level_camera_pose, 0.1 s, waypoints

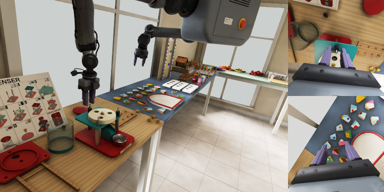R -8 269 1430, -10 93 36, 96 0 27, 57. L -232 378 837, -1 100 -1, 51 1 86, 31. Base. Camera 550, 4 35 94, 99 -12 0
R498567608490593536596500527057 L442594459499600499551501586031 B500500500

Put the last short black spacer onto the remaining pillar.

R498568608490593536596500527056 L430594457500600499573501568036
